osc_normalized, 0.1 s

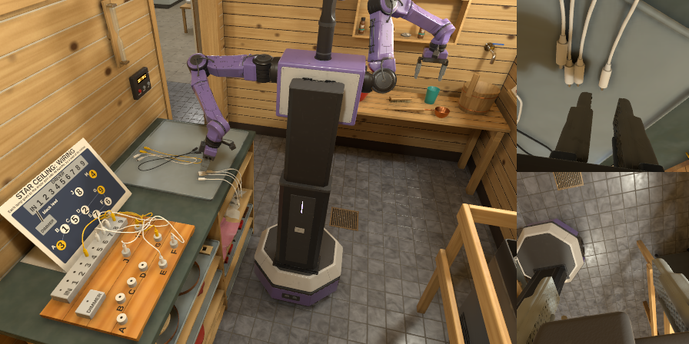R 348 -472 361, 0 0 -100, 0 -100 0, 94. L -226 439 86, -10 34 -93, -96 -27 1, 23. Base. Camera -1364 -86 1023, 76 19 -62, 24 -97 1

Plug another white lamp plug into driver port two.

[0.000, 0.000, 0.000, 0.000, 0.000, 0.000, -1.00, 0.000, 0.000, 0.000, 0.000, 0.000, 0.000, 0.50, 0.000, 0.000, 0.000]
